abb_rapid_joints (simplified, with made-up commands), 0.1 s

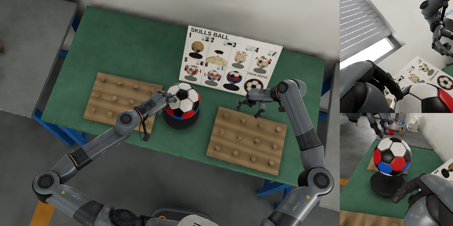R joints 74 58 -64 67 131 -80 -38, 617 -194 991, -39 16 -91, 39 92 0, 41, tips 16 7 123, 27 85 125, 6 44 75, -13 40 67. L joints 36 84 -52 118 -8 -1 88, 589 136 1037, 46 -42 -79, -58 53 -62, 11, tips 17 -27 123, 25 -66 125, 6 -43 75, -13 -40 67. Torso joints 630. Base. Camera 103 66 2334, 32 5 -95, 14 -99 0
T_ROB_R: MoveAbsJ [74.1,58.1,-64.0,67.1,130.6,-79.8,-37.9], v10, fine, tool0;
T_ROB_R: g_MoveTo 40.7;
T_ROB_R: Set_thumb [16.4,7.3,123.1];
T_ROB_R: Set_index [27.1,85.5,124.6];
T_ROB_R: Set_middle [5.6,43.6,75.1];
T_ROB_R: Set_ring [-13.1,40.5,66.9];
T_ROB_L: MoveAbsJ [36.4,83.6,-52.4,117.7,-8.2,-0.8,88.2], v10, fine, tool0;
T_ROB_L: g_MoveTo 11.1;
T_ROB_L: Set_thumb [16.5,-26.9,123.5];
T_ROB_L: Set_index [25.2,-65.5,125.1];
T_ROB_L: Set_middle [5.6,-43.5,75.1];
T_ROB_L: Set_ring [-13.1,-40.0,66.9];
Set_torso [630.4];
Set_base [0.0,0.0,0.0];

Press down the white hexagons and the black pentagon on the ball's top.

T_ROB_R: MoveAbsJ [74.0,58.1,-64.0,67.1,130.6,-79.7,-37.9], v10, fine, tool0;
T_ROB_R: g_MoveTo 40.4;
T_ROB_R: Set_thumb [16.5,7.3,123.1];
T_ROB_R: Set_index [27.1,85.7,124.6];
T_ROB_R: Set_middle [5.6,43.7,75.2];
T_ROB_R: Set_ring [-13.2,40.5,67.0];
T_ROB_L: MoveAbsJ [37.5,87.0,-52.9,118.7,-6.9,0.8,89.3], v150, fine, tool0;
T_ROB_L: g_MoveTo 11.0;
T_ROB_L: Set_thumb [16.3,-26.8,123.4];
T_ROB_L: Set_index [25.1,-65.6,125.0];
T_ROB_L: Set_middle [5.6,-43.2,74.3];
T_ROB_L: Set_ring [-13.2,-39.7,66.1];
Set_base [0.1,0.0,0.0];
